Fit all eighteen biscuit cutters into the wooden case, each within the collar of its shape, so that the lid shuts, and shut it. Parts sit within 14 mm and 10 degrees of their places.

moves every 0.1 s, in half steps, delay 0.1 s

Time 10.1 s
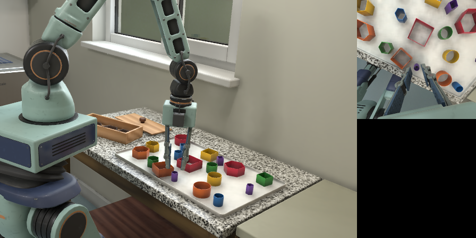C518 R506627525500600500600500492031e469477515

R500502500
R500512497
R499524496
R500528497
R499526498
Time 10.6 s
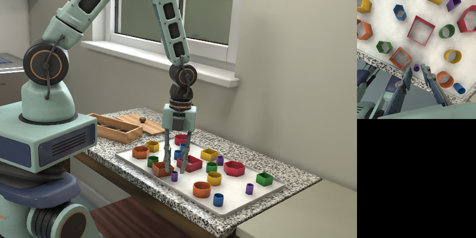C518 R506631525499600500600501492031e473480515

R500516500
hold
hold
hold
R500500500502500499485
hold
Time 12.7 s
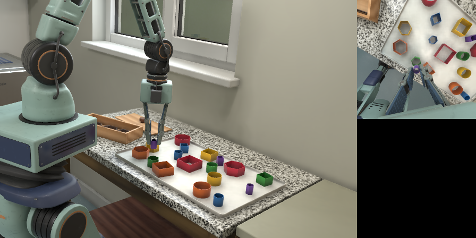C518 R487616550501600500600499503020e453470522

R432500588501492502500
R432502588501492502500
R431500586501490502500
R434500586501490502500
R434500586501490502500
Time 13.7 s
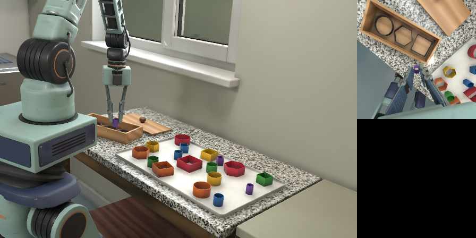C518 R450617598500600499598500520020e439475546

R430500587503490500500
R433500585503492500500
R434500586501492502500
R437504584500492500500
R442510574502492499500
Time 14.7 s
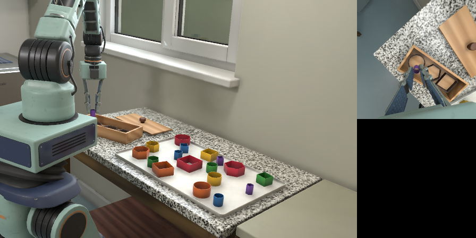C518 R423621633500600500595500532020e428491568

hold
hold
hold
R501510502
R500522503
R500532503
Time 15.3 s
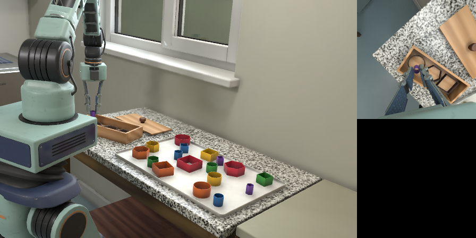C518 R424623634500600500595500532020e428492569

R501536502
R501536502
R500532500
R500518500
hold
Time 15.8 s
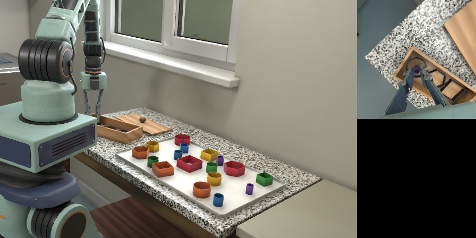C518 R423632634500600500595500532020e428497573

R500500500
hold
R500500500500500500510
R500500500500500500506
hold
hold
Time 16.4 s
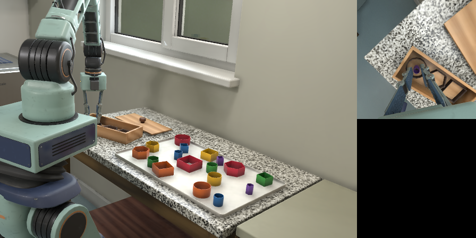C518 R423632634500600500595500532026e428498573

R500496500
R500476500
R505454496
R527450483500502500500
R554458468498504501505
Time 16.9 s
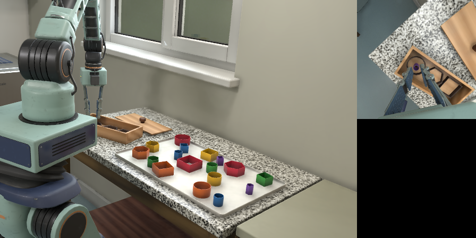C518 R424625633500600501595499532026e428495571

R577474454498504501500
R587490445500506500500
R590498443500506500500
R593500443
R596500443499504498500
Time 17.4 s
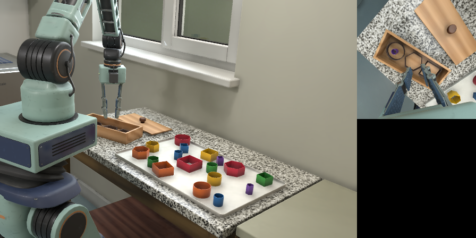C518 R446621620500600501596500527031e438486561

R594500445499506498500
R593500443500506500500
R595502442500506500500
R594500445500506500500
R592500444499506498500
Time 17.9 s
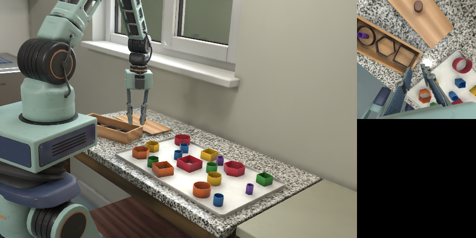C518 R472621604500600501597500523031e450483552

R593500443
R594500445499504498500
R596500443500506500500
R593500443500506500500
R593500443500506500500
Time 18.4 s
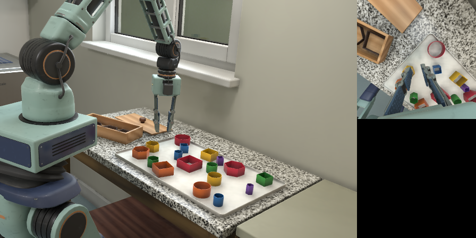C518 R498621588500600500598500518031e462484543

R593500446500506500500
R592500444499506498500
R593500443499504498500
R592500444500504500500
R594502445500506500500
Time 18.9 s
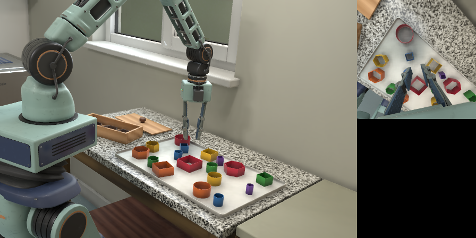C518 R523621572499600500599501513031e474487534

R589508447500506497500
R578516453500506497500
R560524463
R542526475500502500500
R521518491
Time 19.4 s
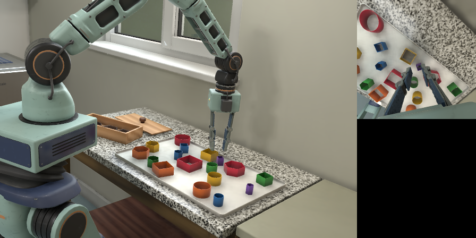C518 R543625560499600500600501509031e485495528

R506510498
R500504503
hold
hold
hold
R499510498500498500500
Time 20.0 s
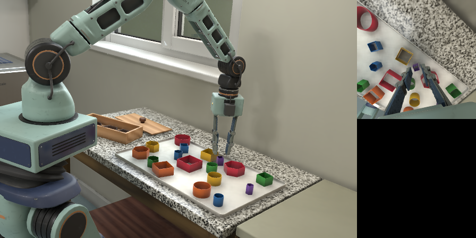C518 R545627559500600500600500508031e488498527

R497522497500496500500
R499530498
R500526500
R500516500
hold
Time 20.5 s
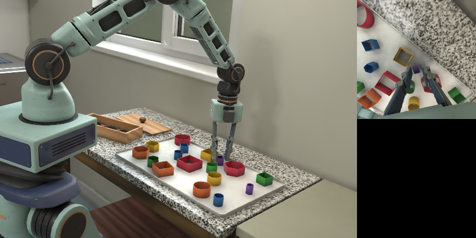C518 R545633559500600500599500510031e490501528

hold
R500500500500500500485
hold
hold
hold
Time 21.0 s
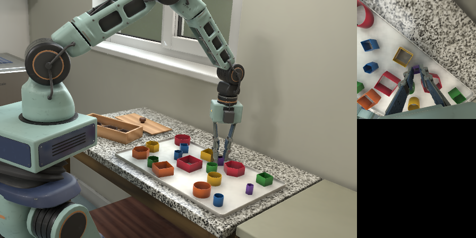C518 R545633559500600500599500510020e490501528

R500496500
R500476500500500500495
R497452503500498500504
R486434509500488500500
R470432517500480500500
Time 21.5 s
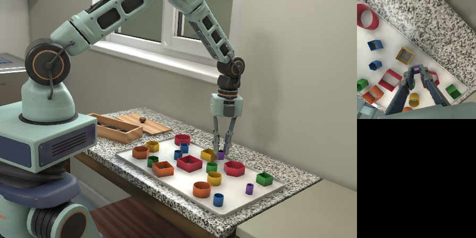C518 R544626559500600500599500512019e488498527

R446450532500476500500
R425472544500474500500
R417490551498474501500
R416498552498474501500
R414502550500476500500
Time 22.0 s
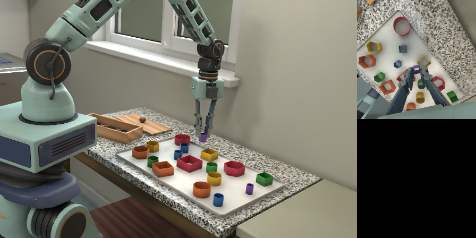C518 R525616571500600500593500537019e475486530

R414500550500476500500
R415500550500476500500
R416500552500474503500
R417500551500474503500
R417500551500476500500
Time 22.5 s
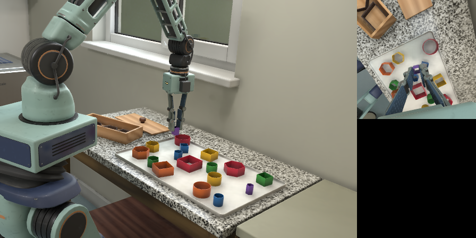C518 R504616584500600500583500556019e468483535

R415500550500476500500
R415500550501476502500
R414500550501474502500
R416500552500474500500
R416500552500476500500
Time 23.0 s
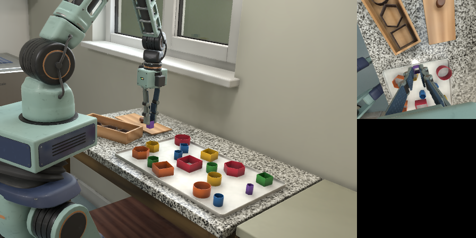C518 R480617598500600500567500574019e460482542

R416502552501476502500
R420508548501478502500
R432512541500484500500
R452518530500492500500
R476520518
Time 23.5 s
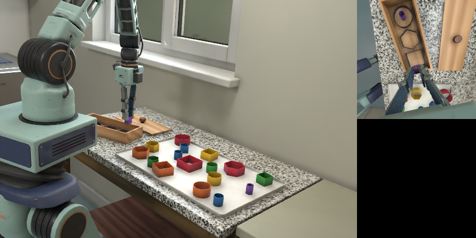C518 R459619612501600500552500585019e452484552

R491516508
R497508503
R498504501
hold
hold
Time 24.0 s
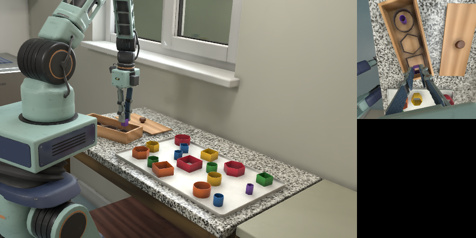C518 R457622613500600500552500585019e452486554

hold
R499510498
R499522498
R499532498
R500536500
R500536500
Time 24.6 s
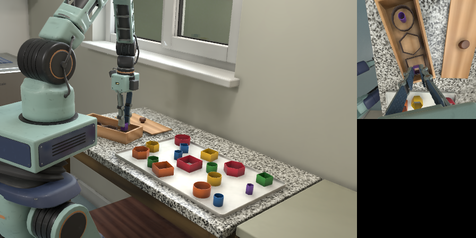C518 R457627613500600500552500585019e453488556

R500530500
R500518500
hold
hold
R500502500500500500510
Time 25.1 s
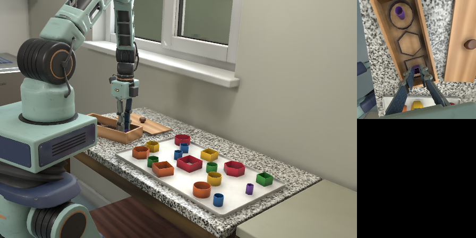C518 R457632613500600500552500585019e454492560

R500502500500500500505
hold
hold
R500486500
R500462500
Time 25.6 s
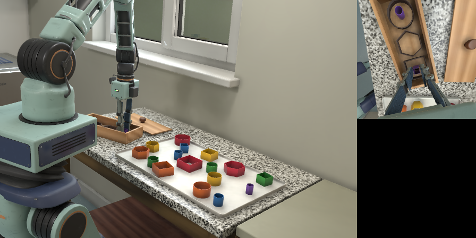C518 R457631613500600500552500585025e453491559

R514450488500506500500
R534452466500516500500
R553466448500524500506
R564484436500526500500
R572496430498526501500
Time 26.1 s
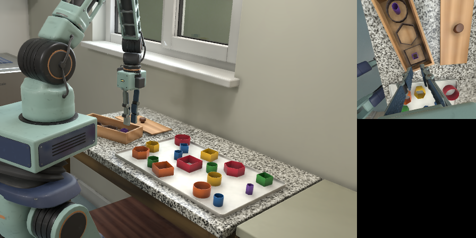C518 R467621602500600500565499576030e455483548

R574500430498526501500
R574500430500528500500
R572500430500526500500
R572500430499526498500
R575500427499528498500
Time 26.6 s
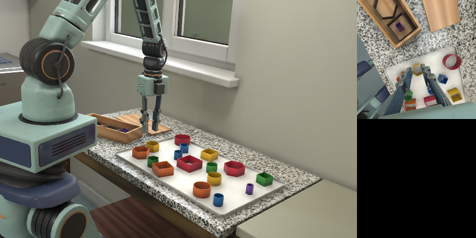C518 R485621585500600501580500560031e461480539

R573500429500526500500
R573500429500526500500
R573500431499526498500
R574500430499528498500
R573500431500526500500
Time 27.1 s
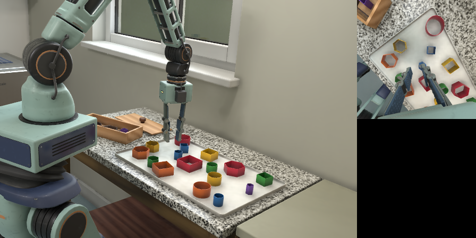C518 R505621565500600500593500537031e467480529

R573500429500526500500
R573500429500526500500
R573500429498528501500
R573500429499528498500
R572502430499526498500
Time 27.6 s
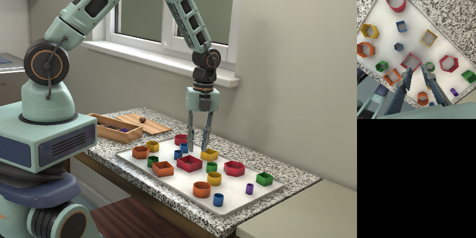C518 R525621545499600500599501512031e475483519

R572500430500526500500
R574500430500526500500
R573500429499526498500
R573500429499528498500
R573504431499526498500
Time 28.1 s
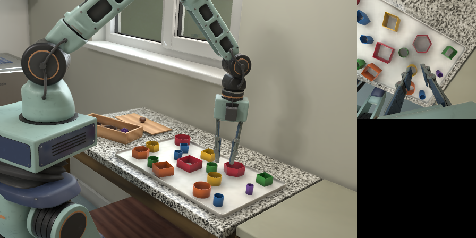C518 R547621524500600500599500485031e485490510

R570512434500526500500
R558522444502524499500
R542526457500520497500
R525522477499514498500
R512514493
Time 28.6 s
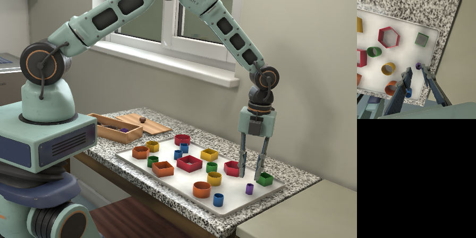C518 R560625511500600500594501466031e493498505

R504508502
hold
hold
hold
R499510498
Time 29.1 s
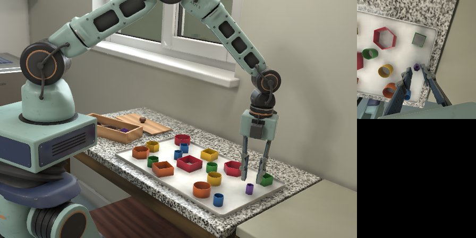C518 R561627511500600500594500465031e494500505

R497522497500502500500
R497528497
R499526498
R500516500
hold
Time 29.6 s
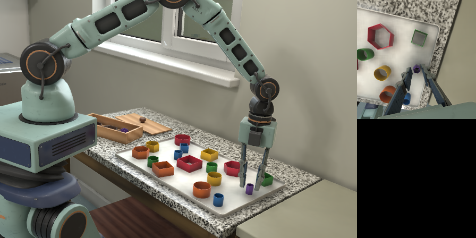C518 R561633510500600500593500464031e496503505

hold
hold
R500500500500500500485
hold
hold
hold
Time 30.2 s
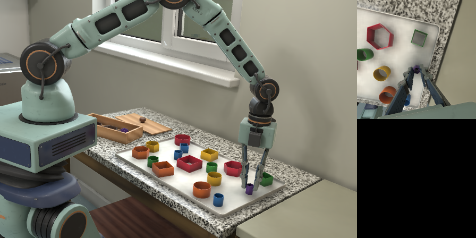C518 R561633510500600500593500464019e496503505

R500488500
R500464500
R492442506500498500495
R482430515500496500500
R463438534500494500500
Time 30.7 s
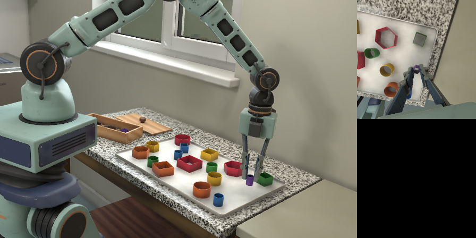C518 R560624511500600500594500465019e493499505

R441462554500494500500
R427484569498494501500
R422496573500494503500
R420500572500494503500
R421500571501494502500
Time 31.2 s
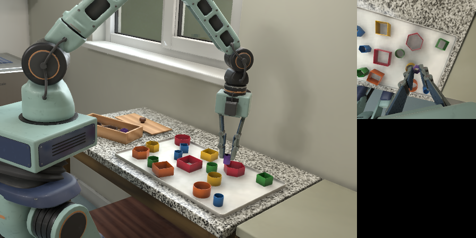C518 R543616527500600500595500470019e481486512

R423500570500494500500
R423500570500494500500
R423500570500494503500
R421500571500494503500
R421500571500494500500
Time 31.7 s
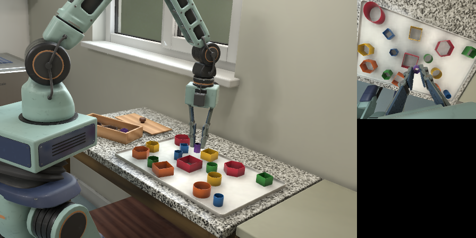C518 R519616549500600500597500476019e469479523

R423500570500494500500
R423500570501494502500
R423502570501492502500
R423500570501494502500
R421500571500494500500
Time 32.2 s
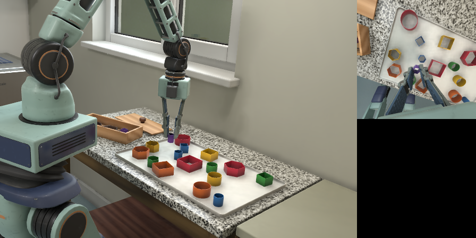C518 R498617568500600500598500482019e459476532

R422500573500494500500
R421500571500494503500
R424500568500494503500
R421500571501494502500
R421500571500494500500
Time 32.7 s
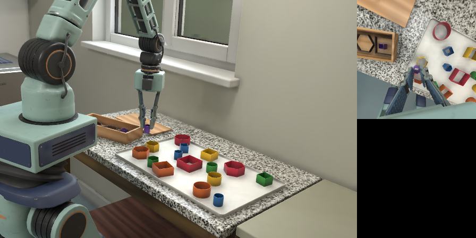C518 R479617586500600500599500487019e452476540

R423500570500494500500
R422500573501492502500
R422500573501494502500
R423500570500494500500
R423502570502494499500
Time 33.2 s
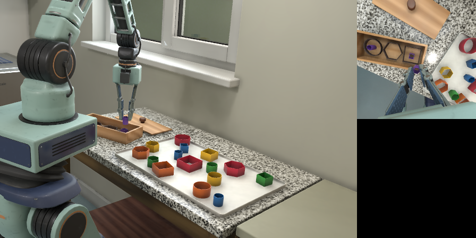C518 R458616606500600499600500493019e443479550

R426504567503494500500
R433508561501496502500
R450514549
R474522532501498502500
R493520516
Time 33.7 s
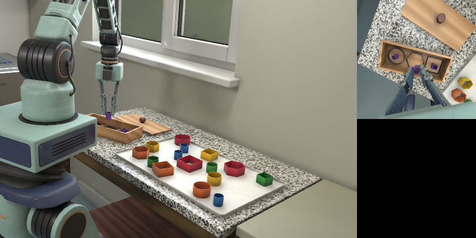C518 R441619622500600499600500497019e435485560

R501512507
hold
R500502500
R500500500
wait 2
R501510502
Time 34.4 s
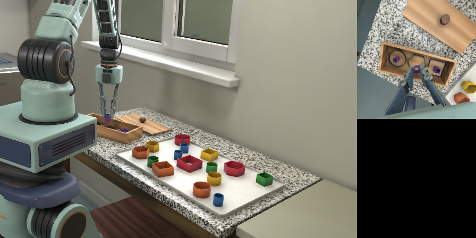C518 R440622623500600500600500498019e435487563

R501522502
R501532502
R500536500
R500536500
R500532500
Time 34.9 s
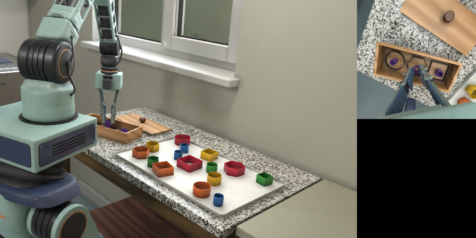C518 R440630623500600500600500498019e436492567

R500518500
R500506500
R500502500500500500504
hold
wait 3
R500502500500500500510
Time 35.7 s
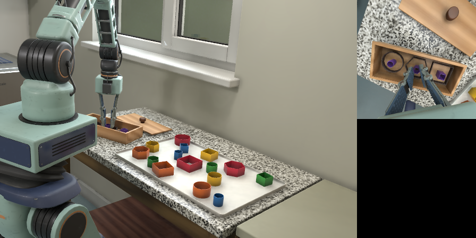C518 R440632623500600500600500498019e436493568

R500502500500500500505
hold
hold
R500486500
R500464500
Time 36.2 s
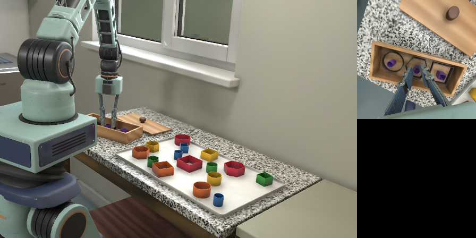C518 R440632623500600500600500498025e436493568

R515450493
R542450478500498500500
R566466463500496500514
R578482459500496500500
R581496456500496500500
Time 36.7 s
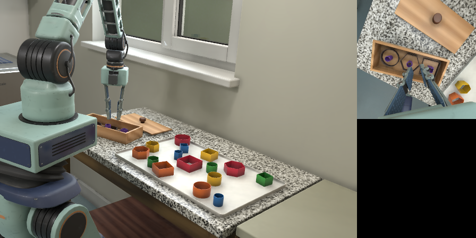C518 R451621618500600500600500499026e442485559

R583500456500496500500
R582500455499494498500
R584500454
R584500454500496500500
R585500455500496500500
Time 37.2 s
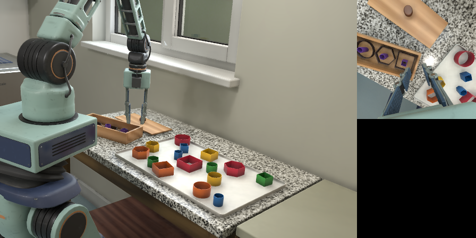C518 R473621605500600500600500503039e453484551

R585500455500496500500
R583500456499496498500
R583500456499496498500
R582500455500496500500
R582504455500496500500
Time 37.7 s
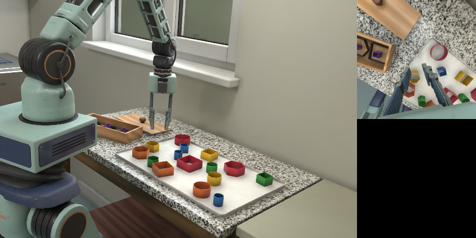C518 R494621594500600500600500507039e462485545

R583512456500496500500
R571520464500496500500
R551528473500496497500
R528524484500498497500
R512514495
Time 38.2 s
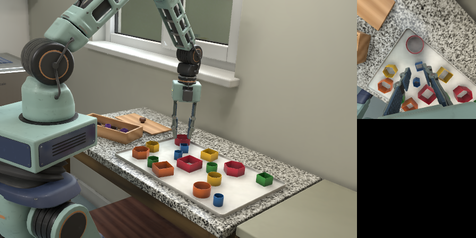C518 R513625583499600500599501511039e473490539

R503506500
hold
hold
hold
R500512500
